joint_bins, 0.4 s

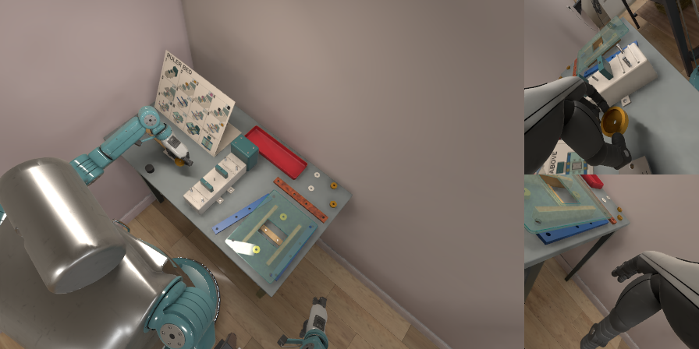R joints -40 27 55 115 69 -65 -31, 224 -535 73, 0 0 -100, 100 0 0, 96, tips 15 -12 123, 21 106 124, 4 106 125. L joints 38 22 -23 87 66 -93 -62, 473 158 87, 0 1 -100, -1 100 1, 23, tips 17 -20 107, 17 -73 108, 7 -44 63. Torso joints 344. Base. Camera 111 -334 1120, 41 16 -90, 49 -87 7

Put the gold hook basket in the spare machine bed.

128 128 128 129 128 128 128 255 128 128 128 128 128 128 128 128 128 157 93 95 107 123 130 136 21 128 128 128 128 128 128 128 128 128 127 128 128 128
